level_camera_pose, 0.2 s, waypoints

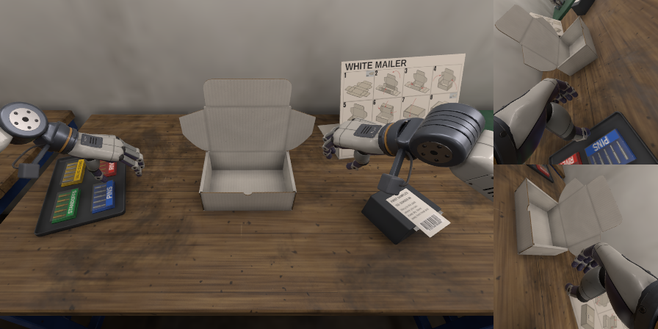R 219 382 401, 10 93 36, -76 -17 63, 36, tips 15 21 124, 21 72 125, 4 72 125, -13 73 122, -27 74 109. L -326 454 418, 0 99 15, -96 4 -28, 70, tips 15 -4 125, 21 -89 125, 4 -89 125, -13 -90 122, -28 -91 109. Base. Head 0 45. Camera 548, 0 71 71, 100 0 0
R555595350510593536424483563036t500500500i500500500m500500500r500500500l500500500 L419614354500599515404504472070t500500500i500500500m500500500r500500500l500500500 B500500500 E500500

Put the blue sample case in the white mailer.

R556595349510593534428483567035 L404618351503600505406504465070r500500499l500499500
